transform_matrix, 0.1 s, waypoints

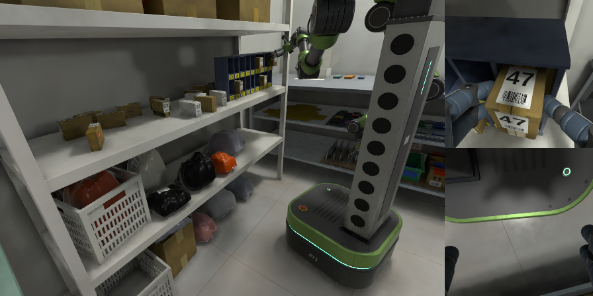R 32 -219 445, 0 0 -100, 100 0 0, 126, tips 0 -75 146, 12 74 147, -12 74 147. L 701 -209 1026, 77 39 -51, 38 -92 -13, 45, tips 0 31 145, 12 -31 146, -12 -31 146. Base. Camera -399 1067 1114, 74 -53 -41, -61 -79 -6
right matrix: 0.001 1.000 0.000 0.032 1.000 -0.001 0.001 -0.219 0.001 0.000 -1.000 0.445; gripper: 0.126; thumb: 0.000 -0.075 0.146; index: 0.012 0.074 0.147; middle: -0.012 0.074 0.147
left matrix: 0.522 0.375 0.766 0.701 0.094 -0.918 0.385 -0.209 0.848 -0.129 -0.514 1.026; gripper: 0.045; thumb: 0.000 0.031 0.145; index: 0.012 -0.031 0.146; middle: -0.012 -0.031 0.146
base: 0.000 0.000 0.000

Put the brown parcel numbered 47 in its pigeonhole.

right matrix: 0.001 1.000 0.000 0.032 1.000 -0.001 0.000 -0.219 0.000 0.000 -1.000 0.446
left matrix: 0.522 0.376 0.765 0.702 0.094 -0.918 0.386 -0.209 0.847 -0.130 -0.515 1.024; gripper: 0.050; thumb: 0.000 0.034 0.145; index: 0.012 -0.034 0.146; middle: -0.012 -0.034 0.146
base: 0.000 0.000 -0.001
